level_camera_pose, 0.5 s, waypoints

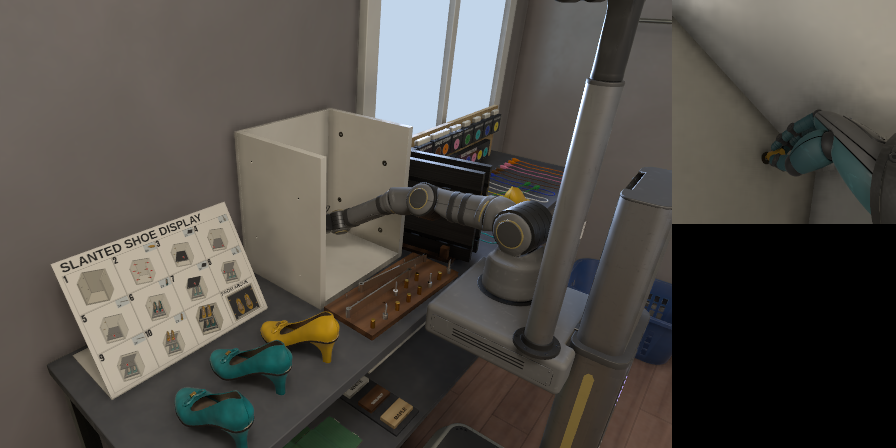R -181 644 1219, -65 4 -76, -76 0 65, 4, tips 13 31 104, 20 46 105, 6 48 105. Base. Camera 773, 1 45 89, 100 -2 0
R455661555435504424424500565004t500500500i500500500m500500500 B500500500

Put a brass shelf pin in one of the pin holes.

R453661552435504424424500565000t500512496i499494498m499493497
